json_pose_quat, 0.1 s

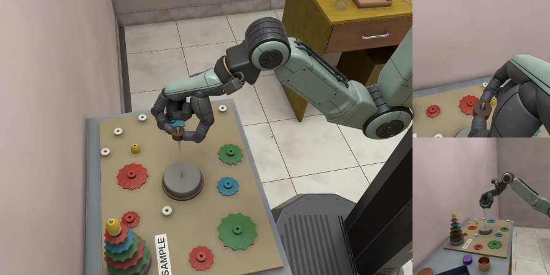R 568 65 195, 21 38 -90, 87 -49 0, 11, tips 23 35 129, 24 75 131, 8 55 75, -14 52 67. Camera 519 529 782, -1 -62 -79, -100 2 0
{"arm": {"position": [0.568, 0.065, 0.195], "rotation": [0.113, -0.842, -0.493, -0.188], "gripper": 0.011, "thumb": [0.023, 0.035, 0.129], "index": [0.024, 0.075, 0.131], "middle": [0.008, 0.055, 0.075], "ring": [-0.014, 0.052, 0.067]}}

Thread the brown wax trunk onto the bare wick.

{"arm": {"position": [0.568, 0.065, 0.156], "rotation": [0.112, -0.842, -0.493, -0.189], "gripper": 0.000, "thumb": [0.023, 0.041, 0.127], "index": [0.025, 0.067, 0.127], "middle": [0.008, 0.054, 0.076]}}
